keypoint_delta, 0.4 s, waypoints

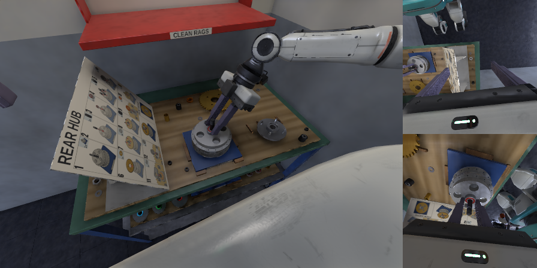R 37 374 325, -46 86 -21, 41 0 -91, 33. L -321 118 129, 0 100 0, -91 0 -40, 128. Base. Head -24 52. Camera 500, 0 79 62, 100 0 0

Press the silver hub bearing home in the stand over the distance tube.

R501518500512500470486501530 B500500500 E500500
